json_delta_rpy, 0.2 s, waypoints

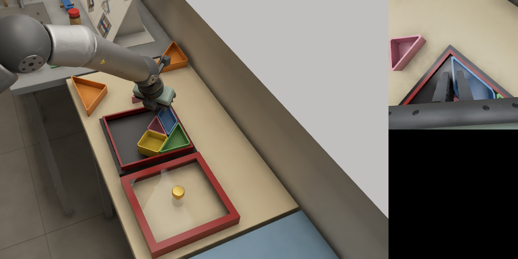R 686 163 47, 31 28 -91, 67 -74 0, 13. Camera 360 -664 853, 33 62 -71, 90 -43 5

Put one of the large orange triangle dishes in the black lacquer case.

{"arm": {"position": {"x": 2.7, "y": 3.9, "z": 21.8}, "rotation": {"roll": 0.3, "pitch": 0.0, "yaw": -0.5}}}
